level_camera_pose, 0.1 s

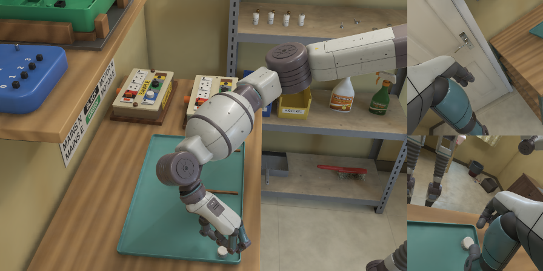R 56 907 670, 3 100 -3, 81 -4 -58, 23, tips 24 28 133, 25 88 135, 9 54 93. L 148 662 210, 0 100 0, 99 0 -12, 119, tips 21 14 152, 30 -130 154, 6 -130 154. Base. Camera 953, 0 63 78, 100 -1 0
R514727417503600497581496442023t500500500i500500500m500500500 L537666303500600500599500488119t500500500i500500500m500500500 B500500500

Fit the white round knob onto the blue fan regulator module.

Ri500500499
